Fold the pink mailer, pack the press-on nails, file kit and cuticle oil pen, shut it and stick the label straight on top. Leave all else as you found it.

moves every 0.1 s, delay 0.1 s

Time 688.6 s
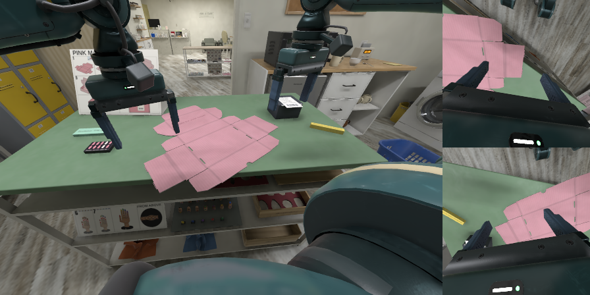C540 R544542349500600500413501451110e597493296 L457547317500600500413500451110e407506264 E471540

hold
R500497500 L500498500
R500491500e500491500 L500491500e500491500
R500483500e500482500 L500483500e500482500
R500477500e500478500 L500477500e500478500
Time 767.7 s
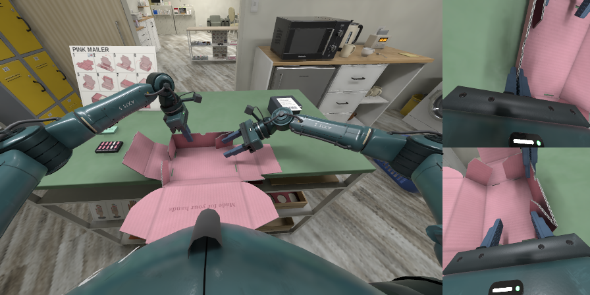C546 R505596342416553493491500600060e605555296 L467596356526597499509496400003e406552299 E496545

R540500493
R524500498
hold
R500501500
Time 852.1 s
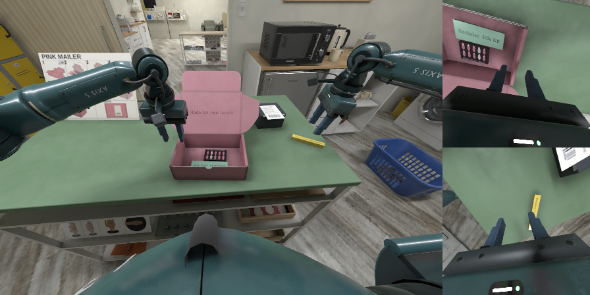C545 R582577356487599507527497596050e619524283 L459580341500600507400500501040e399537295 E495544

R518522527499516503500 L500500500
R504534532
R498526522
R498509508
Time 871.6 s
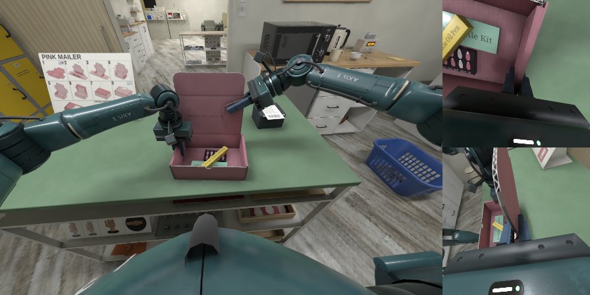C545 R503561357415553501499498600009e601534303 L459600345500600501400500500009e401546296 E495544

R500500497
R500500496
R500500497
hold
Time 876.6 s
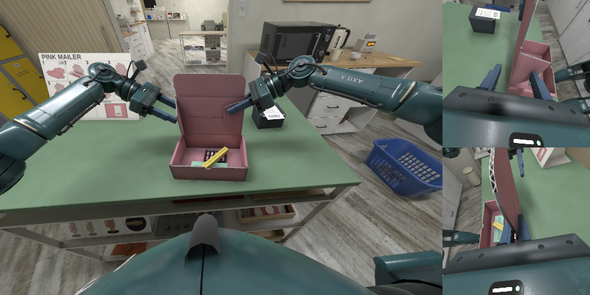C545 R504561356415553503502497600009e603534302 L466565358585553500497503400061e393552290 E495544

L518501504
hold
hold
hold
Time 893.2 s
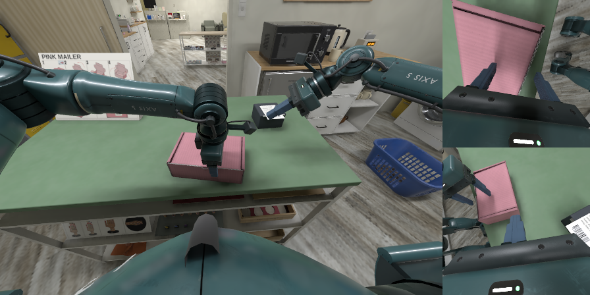C545 R538560347433573511515499599000e620528282 L490586325502598521492521403080e416523302 E495544

R516482477498493494500 L482489495
R505494492 L495477492501500499500
L513472511507504493500
L528472534514508486500
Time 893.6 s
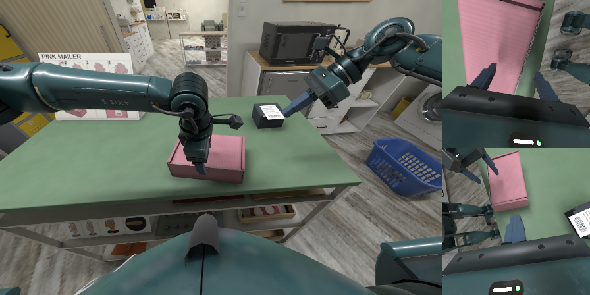C545 R542555341436577506509500600000e621527279 L488578326507596526491526404080e410520299 E495544

R499500500500499500500 L535472545517510483500
L536473546517511482500
L537482548518512481500
L538492550520512480500e503525506
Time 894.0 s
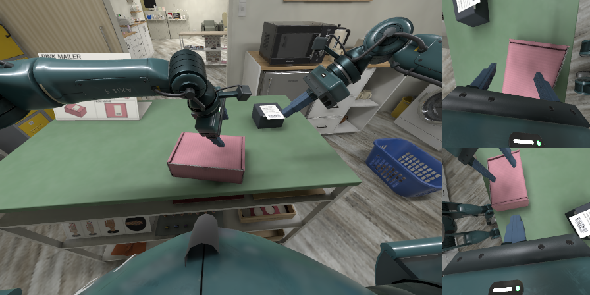C545 R542555341436577505508500600000e621527280 L505567349540578548487556419080e411524300 E495544

L539498550520512479500e507530507
L536500545519511481500e510532507
L522501527512507488500
L508500509
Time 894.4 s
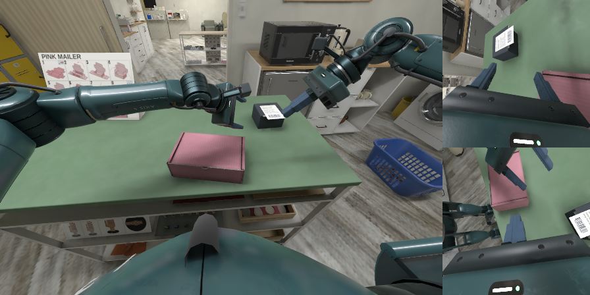C545 R542555341436577505508500600000e621527279 L516567364561557555491575434080e414535303 E495544

hold
L500500500501500499500
L500501500
hold
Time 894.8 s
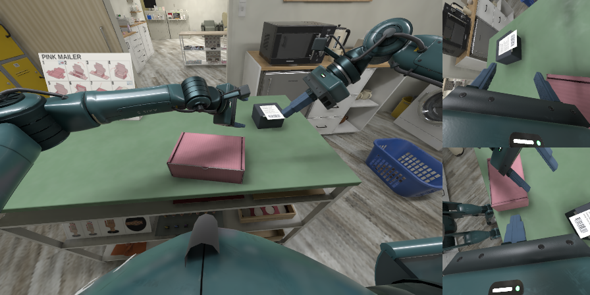C545 R542555341436577505508500600000e621527280 L517567364562555556492576435080e414536303 E495544

hold
B499498501
B498494504
B497488508
B496483510
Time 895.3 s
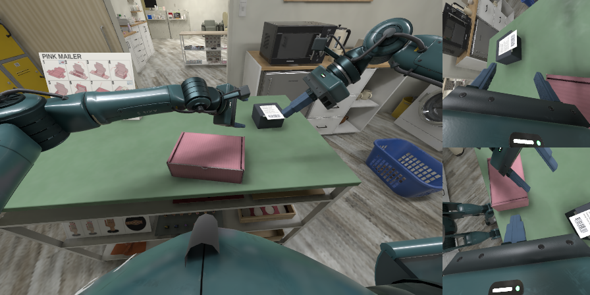C545 R542555341436577505508500600000e621527280 L517567364562555556492576435080e414536303 E495544

B495479512
B494476515
B493472518
B492469519
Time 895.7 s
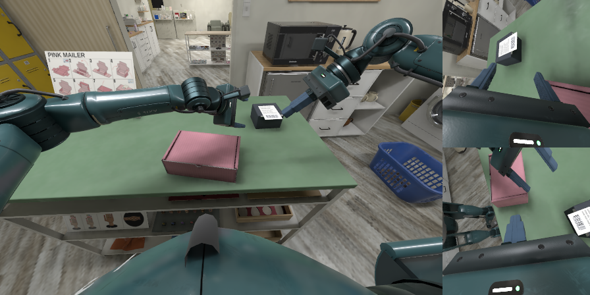C545 R542555341436577505508500600000e621527280 L517567364562555556492576435080e414536303 E495544

B492467520
B491465522
B491464523
B491464523
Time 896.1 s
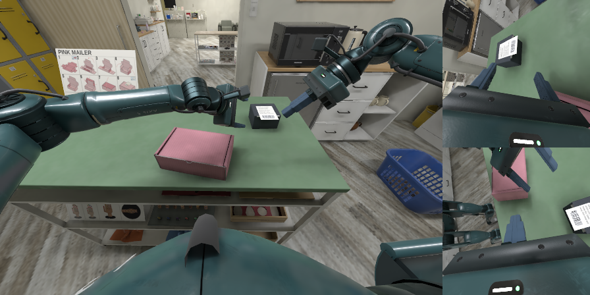C545 R542555341436577505508500600000e623527280 L517567364562555556492576435080e416536302 E495544

B491464522
B491464522
B492465521
B492467520
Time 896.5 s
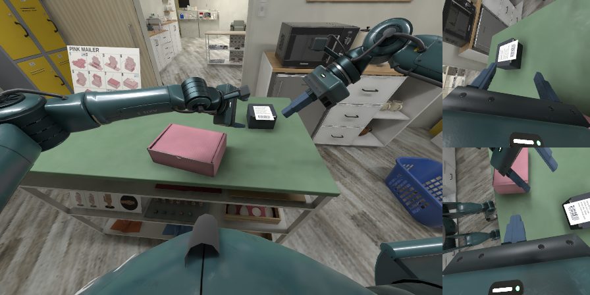C545 R542555341436577505508500600000e623527280 L517567364562555556492576435080e415536302 E495544

B492470519
B493473517
R500500500 B494477514
B495481512
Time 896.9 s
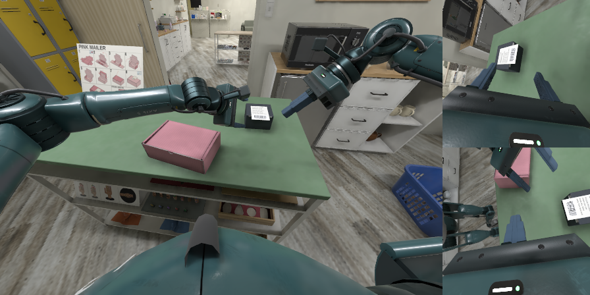C545 R542555341436577505508500600000e622527280 L517567364562555556492576435080e415536302 E495544

B496485510
B498490507
B499495503
hold
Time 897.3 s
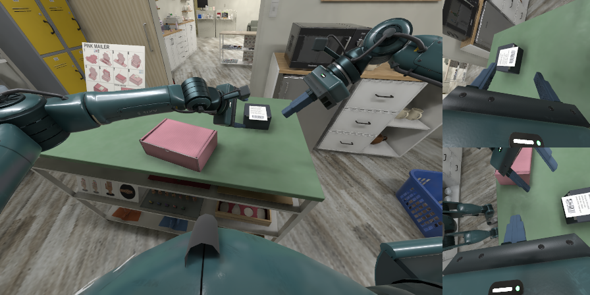C545 R542555341436577505508500600000e621527280 L517567364562555556492576435080e414536303 E495544

hold
E499498
E486486
E465465
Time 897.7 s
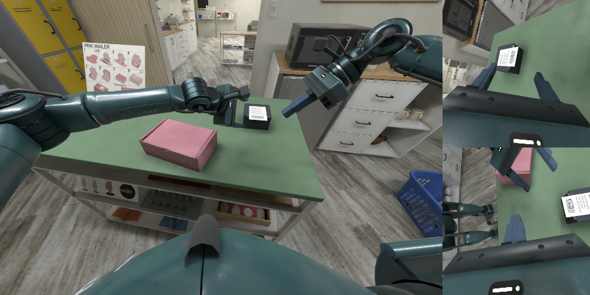C544 R542555341436577505507500600000e621527280 L516567364562555556492576435080e414536302 E495544

E448449
E451451
hold
hold
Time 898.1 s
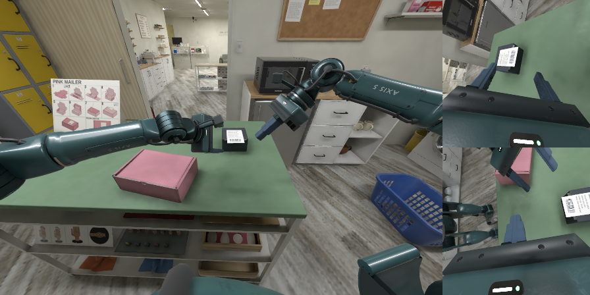C533 R518560346436577492487500599000e608532302 L489572363549555568505576435080e401541282 E483532

hold
hold
hold
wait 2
L504512507503500500460
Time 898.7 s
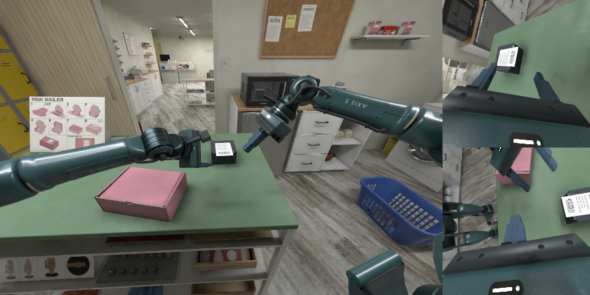C532 R516560346436577491486500599000e607532303 L487572363548555568506576435080e400541280 E482531

L507523514507501501460
L509527517508501501460
L510525518508500500460
L511523520509500500500
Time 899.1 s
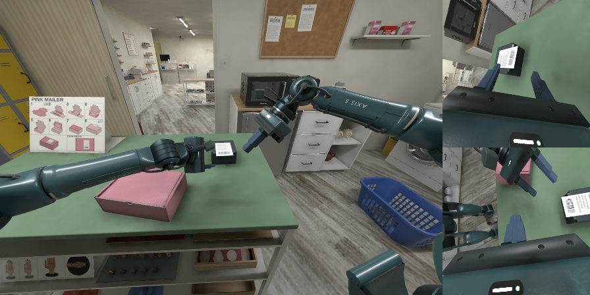C532 R516560346436577491486500599000e607532303 L490581369548549573505582442057e405551283 E482531

L512519522511500501500
L512513522511500501500
L511507520509500500500
L508504516505500500500
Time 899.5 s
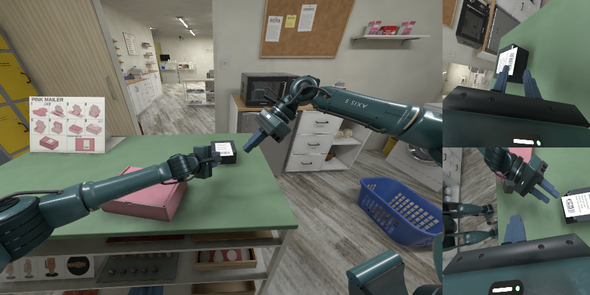C532 R516560346436577491486500599000e607532303 L495589378548538579504589455030e414562285 E482531

L507502513
L506501512
L507501512
L507501512
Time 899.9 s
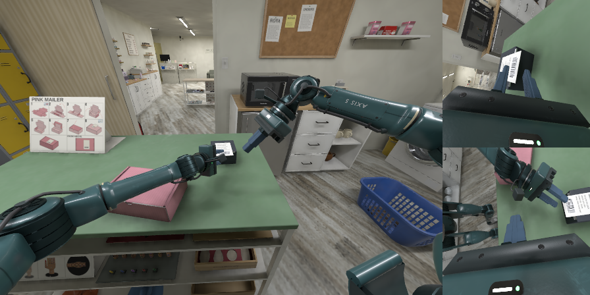C532 R516560346436577491486500599000e607532303 L498590385548536580504590458030e420561287 E482531

L506501511
L503500507
hold
hold
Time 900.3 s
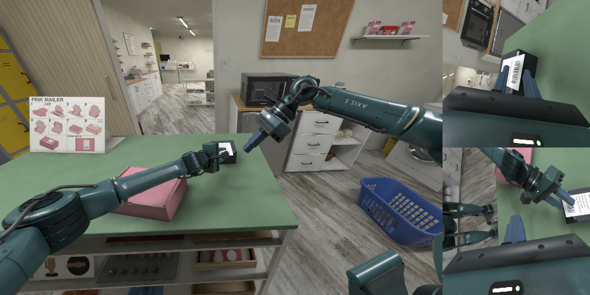C532 R516560346436577491486500599000e607532303 L500590388548536580503591458030e424560288 E482531

hold
L500500500500500500470
hold
hold
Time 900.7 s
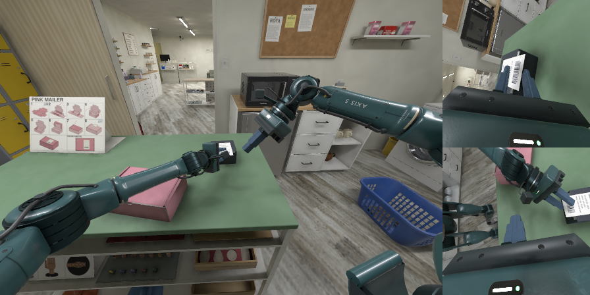C532 R516560346436577491486500599000e607532303 L500590388548536580503591458013e424560288 E482531

hold
hold
hold
hold
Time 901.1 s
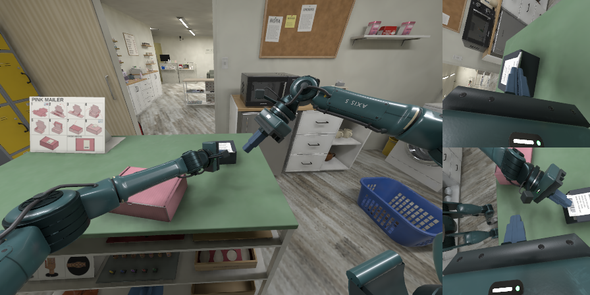C532 R516560346436577491486500599000e607532303 L500589388548534581504591459000e424560288 E482531

hold
hold
hold
L500488501494500500500
L499471503489500500500
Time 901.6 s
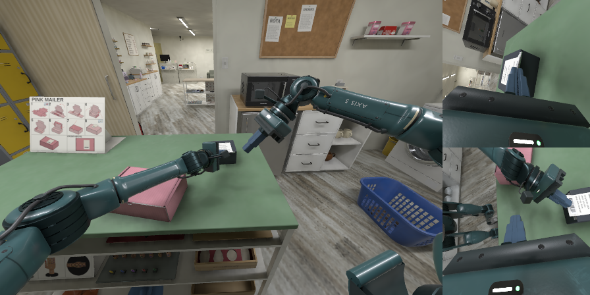C532 R516560346436577491486500599000e607532303 L500585389548538579504589454000e424556289 E482531

L500458502490500500500
L499457497493500500500
L489467488495501500500e484469495
L475480479497502500500e466480489
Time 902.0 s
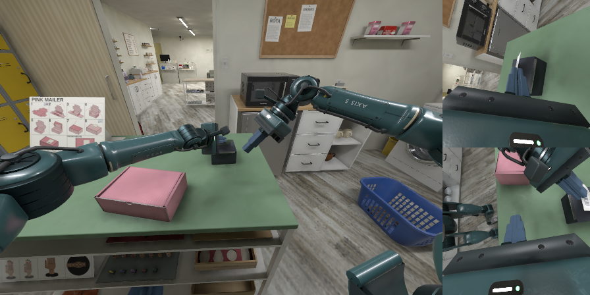C532 R516560346436577491486500599000e607532303 L496569386549546574504584446000e422537290 E482531

L466489474499503500500e457487484
L464492472499504500500e456489480
L464492472499504500500
L463492472499504500500
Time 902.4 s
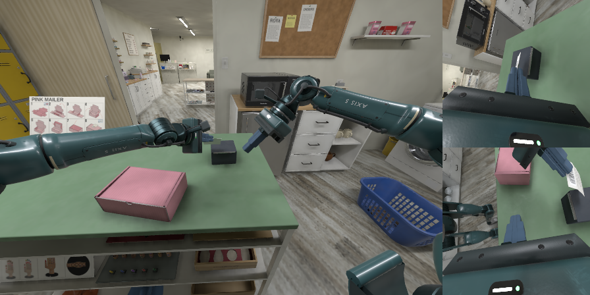C532 R516560346436577491486500599000e607532303 L481565374553547571501583445000e403531281 E482531

L463492472500504500500
L463493472500504500500
L464494472499504500500
L464495472499504500500
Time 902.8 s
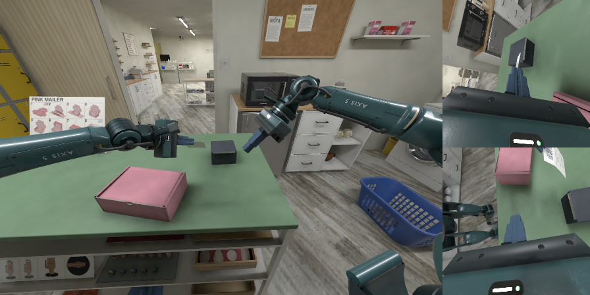C532 R516560346436577491486500599000e607532303 L467562363556547568498583444000e387531268 E482531

L463498472500504500500
L462501472500504500500
L463503472499504500500
L463503472499504500500e478511463
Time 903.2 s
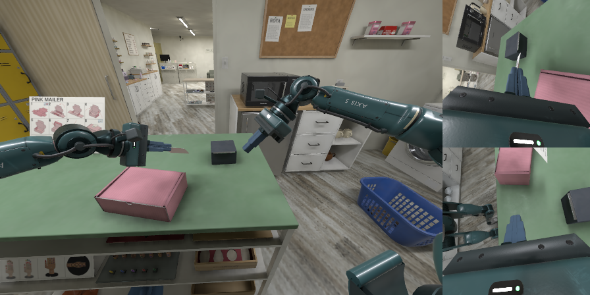C532 R516560346436577491486500599000e607532303 L451562350560547565495583444000e375536253 E482531

L463502472499504500500e481510463
L462502472499503500500
L462503472500503500500
L463503473500504500500
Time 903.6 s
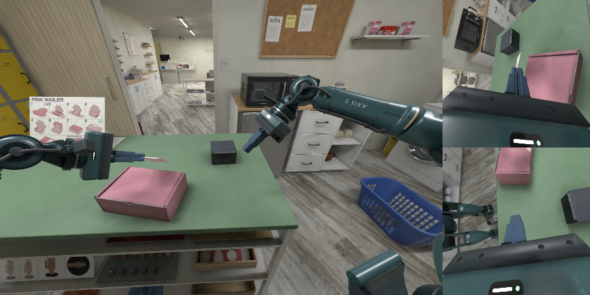C532 R516560346436577491486500599000e607532303 L435562338563548561492582444000e368541236 E482531

L475502481
hold
L499501500
hold
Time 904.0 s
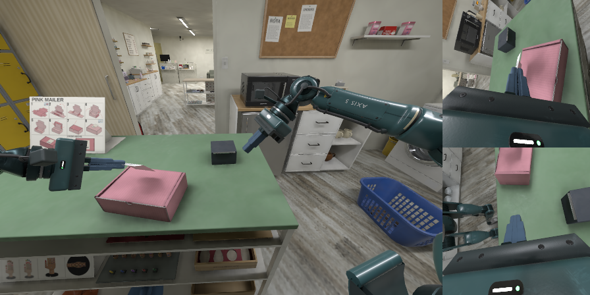C532 R516560346436577491486500599000e607532303 L428563333565548560491582444000e366543230 E482531

R498500500 L499501500
R482505502503503498500 L499507502
R461512504507506496500 L500513505
R448515504509507494500 L500517507
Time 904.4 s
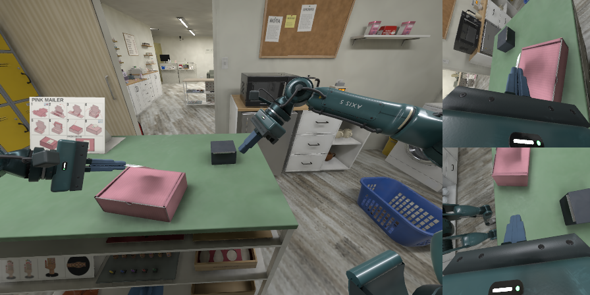C532 R508563347438579497490495599000e603531307 L428566334564548560491582444000e366544231 E482531

R447515505510508494500 L501517507
R447514505510508495500e459482524 L502516505
R448514505510508495500 L501514504
R448513505510508494500 L499512500
